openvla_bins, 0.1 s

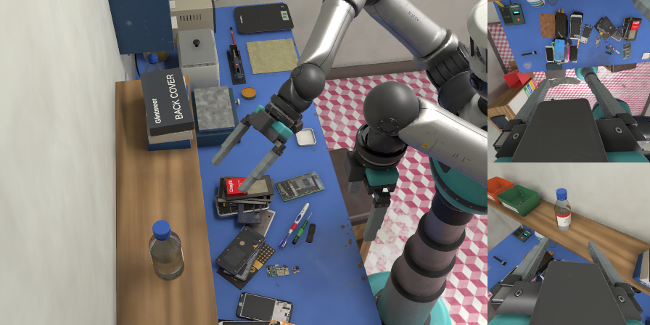R -25 20 1123, -64 76 10, -60 -58 56, 80. L 187 75 912, 0 63 78, -14 -77 62, 80. Camera 1028, 0 -63 -78

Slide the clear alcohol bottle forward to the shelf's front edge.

118 139 127 122 117 132 255 128 128 128 128 128 128 255
